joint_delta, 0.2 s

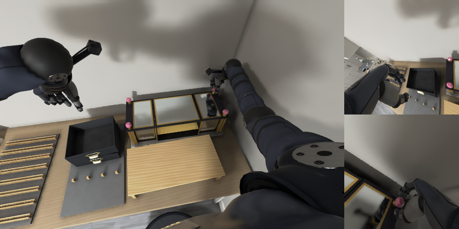R joints 40 34 -1 45 28 -59 -4, 626 -551 202, -11 4 -99, 94 -33 -11, 36, tips 14 21 125, 24 72 125, 6 72 125, -10 40 62, -21 40 56. L joints 99 28 -92 110 63 -103 107, 530 100 475, 0 0 -100, -87 -50 0, 29, tips 15 -25 124, 24 -68 125, 7 -69 125, -10 -40 66, -21 -39 60. Torso joints 923. Base. Head -25 52. Camera 117 -33 828, 56 -26 -79, -43 -90 0

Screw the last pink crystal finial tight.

R527523473444628511299483t502507500i499492500m500489500r500501504l500500504 L501501500500500500500501t500500500i500500500m500500500r500500500l500500500 B500500500
